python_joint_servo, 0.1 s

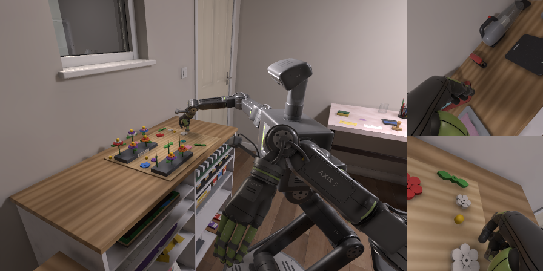R joints 105 87 -111 84 57 -69 70, 426 -656 37, 0 1 -100, 43 -90 -1, 29, tips 16 16 107, 16 78 108, 6 43 74, -10 40 66, -21 39 59. L joints 83 93 -45 124 76 -107 62, 335 454 237, 0 0 -100, -77 -64 0, 96, tips 15 12 123, 21 -106 124, 4 -106 125, -13 -107 122, -28 -104 102. Torso joints 364. Base. Camera 449 826 637, -10 -91 -40, -99 10 1
right.servo_j([1.837, 1.512, -1.945, 1.469, 0.995, -1.197, 1.228])
right.gripper.move(0.029)
right.move_thumb(0.016, 0.016, 0.107)
right.move_index(0.016, 0.078, 0.108)
right.move_middle(0.006, 0.043, 0.074)
right.move_ring(-0.010, 0.040, 0.066)
right.move_little(-0.021, 0.039, 0.059)
left.servo_j([1.447, 1.629, -0.782, 2.170, 1.329, -1.868, 1.077])
left.gripper.move(0.096)
left.move_thumb(0.015, 0.012, 0.123)
left.move_index(0.021, -0.106, 0.124)
left.move_middle(0.004, -0.106, 0.125)
left.move_ring(-0.013, -0.107, 0.122)
left.move_little(-0.028, -0.104, 0.102)
torso.move(0.364)
base.move(0.000, 0.000, 0.000)

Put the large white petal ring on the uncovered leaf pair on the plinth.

right.servo_j([1.820, 1.508, -1.952, 1.454, 0.996, -1.173, 1.237])
right.move_index(0.016, 0.078, 0.107)
right.move_middle(0.006, 0.043, 0.073)
